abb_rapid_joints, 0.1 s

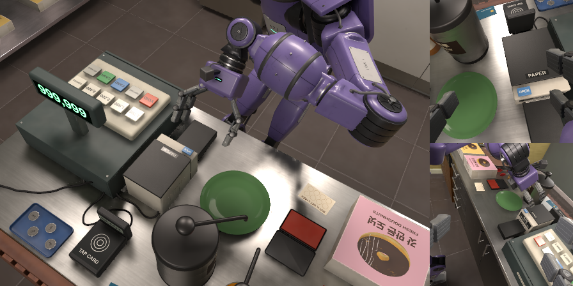R joints 55 75 52 142 -47 85 15, 291 -139 386, 34 81 -48, 93 -35 8, 128. L joints 102 76 -53 136 -118 101 92, 563 164 201, 65 15 -74, 22 -98 0, 121. Torso joints 419. Camera 961 549 934, -44 -38 -81, -70 71 5
T_ROB_R: MoveAbsJ [54.5,75.1,52.3,142.3,-47.5,84.6,15.4], vmax, fine, tool0;
T_ROB_R: g_MoveTo 127.9;
T_ROB_L: MoveAbsJ [102.4,75.9,-53.0,136.3,-118.0,101.0,91.6], vmax, fine, tool0;
T_ROB_L: g_MoveTo 120.9;
Set_torso [419.0];

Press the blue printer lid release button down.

T_ROB_R: g_MoveTo 128.0;
T_ROB_L: MoveAbsJ [101.5,75.8,-53.5,136.2,-119.2,100.4,91.6], vmax, fine, tool0;
T_ROB_L: g_MoveTo 80.9;
